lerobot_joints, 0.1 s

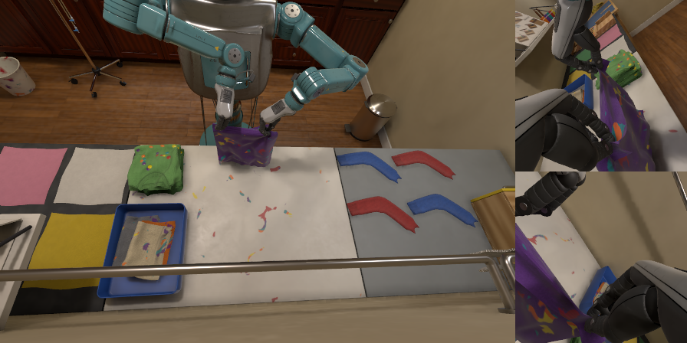R joints 130 3 -111 109 76 -86 100, 460 -10 259, 9 -28 -96, 100 1 9, 0, tips 16 38 125, 21 51 125, 5 47 125. L joints 79 52 -57 112 94 -75 -14, 459 160 246, 0 0 -100, -34 94 0, 0, tips 15 -46 121, 22 -53 125, 2 -51 124. Torso joints 298. Base. Camera 957 47 905, -45 9 -89, 3 100 9
{"right_j1.pos": 130.0, "right_j2.pos": 2.9, "right_j3.pos": -111.1, "right_j4.pos": 109.2, "right_j5.pos": 76.1, "right_j6.pos": -85.5, "right_j7.pos": 100.1, "right_grip.pos": 0, "right_thumb_x.pos": 16.1, "right_thumb_y.pos": 38.3, "right_thumb_z.pos": 124.7, "right_index_x.pos": 20.7, "right_index_y.pos": 50.9, "right_index_z.pos": 125.4, "right_middle_x.pos": 5.0, "right_middle_y.pos": 47.0, "right_middle_z.pos": 124.7, "left_j1.pos": 78.7, "left_j2.pos": 51.8, "left_j3.pos": -57.1, "left_j4.pos": 111.7, "left_j5.pos": 94.5, "left_j6.pos": -74.7, "left_j7.pos": -14.0, "left_grip.pos": 0, "left_thumb_x.pos": 14.7, "left_thumb_y.pos": -45.9, "left_thumb_z.pos": 121.5, "left_index_x.pos": 22.2, "left_index_y.pos": -53.3, "left_index_z.pos": 124.8, "left_middle_x.pos": 2.4, "left_middle_y.pos": -51.4, "left_middle_z.pos": 124.0, "t1.pos": 298.0, "forward.pos": 0.0, "left.pos": 0.0, "turn_left.pos": 0.0}

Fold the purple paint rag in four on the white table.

{"right_j1.pos": 127.9, "right_j2.pos": 2.4, "right_j3.pos": -112.6, "right_j4.pos": 106.7, "right_j5.pos": 74.6, "right_j6.pos": -84.4, "right_j7.pos": 98.9, "right_grip.pos": 0, "right_thumb_x.pos": 19.3, "right_thumb_y.pos": 74.7, "right_thumb_z.pos": 105.7, "right_index_x.pos": 19.0, "right_index_y.pos": 28.2, "right_index_z.pos": 113.4, "right_middle_x.pos": 5.0, "right_middle_y.pos": 35.9, "right_middle_z.pos": 117.9, "left_j1.pos": 77.6, "left_j2.pos": 50.7, "left_j3.pos": -57.8, "left_j4.pos": 109.0, "left_j5.pos": 93.2, "left_j6.pos": -73.8, "left_j7.pos": -16.1, "left_grip.pos": 0, "left_thumb_x.pos": 19.7, "left_thumb_y.pos": -70.9, "left_thumb_z.pos": 107.5, "left_index_x.pos": 19.0, "left_index_y.pos": -33.5, "left_index_z.pos": 114.7, "left_middle_x.pos": 4.5, "left_middle_y.pos": -41.8, "left_middle_z.pos": 118.9, "t1.pos": 298.0, "forward.pos": 0.1, "left.pos": -0.1, "turn_left.pos": 0.0}
